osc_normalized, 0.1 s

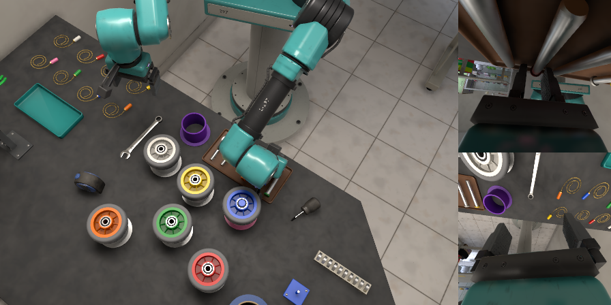R 671 -250 216, 0 0 -100, 0 -100 0, 94. L 695 134 25, -56 16 -81, -27 -96 0, 28. Camera 1170 122 1032, -41 -10 -91, -26 97 1

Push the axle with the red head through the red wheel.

[0.000, 0.000, 0.000, 0.000, 0.000, 0.000, -1.00, 0.000, -0.002, -0.003, 0.000, 0.000, 0.000, 0.47]
